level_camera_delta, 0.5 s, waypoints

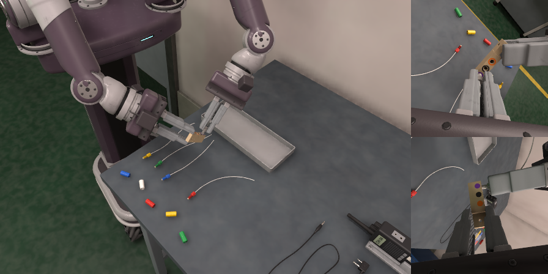R -40 544 474, 85 52 -11, 50 -72 47, 19. L 9 557 511, -50 72 -49, -87 -39 31, 8. Camera 720, 1 76 65, 100 -1 0

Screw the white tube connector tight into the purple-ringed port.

R501500500500500500481 L500500500432599433492
